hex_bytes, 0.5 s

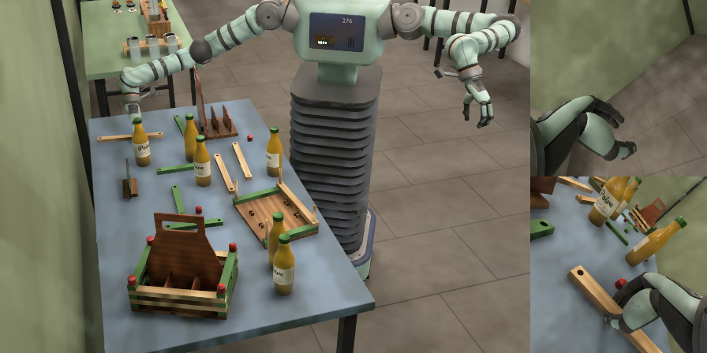R -461 1006 1834, 0 100 0, 17 0 -99, 15, tips 13 23 104, 18 51 105, 3 51 105. L 580 758 1457, 0 100 0, -53 0 85, 34, tips 13 -16 104, 18 -63 106, 3 -63 105. Base. Camera 1019, 0 54 84, 100 1 0

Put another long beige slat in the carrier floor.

86085944E7EE800A15FDB800800800800800800800800800800800800800800800925800800800800800800800800800800800800
